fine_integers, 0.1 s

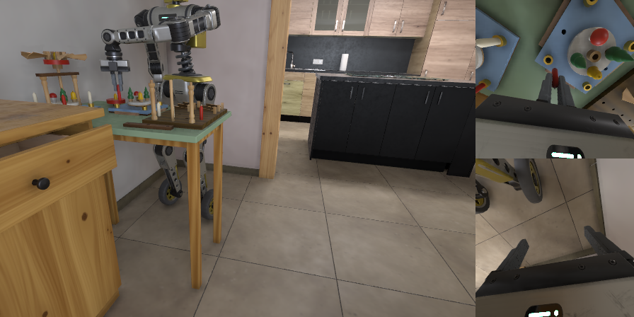R -143 -290 469, -7 5 -100, 6 -100 -5, 110. L 451 -9 890, -1 1 -100, -61 79 1, 12. Base. Camera 1265 1021 1032, -83 -42 -36, -47 88 4
-14285,-28967,46923,-30903,-931,1124,11000,45117,-918,88978,10177,-29686,-107,1207,0,0,0

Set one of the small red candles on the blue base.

-14287,-28977,46928,-30905,-931,1119,11000,45272,-3126,87978,10180,-29724,-11,0,0,-1,0
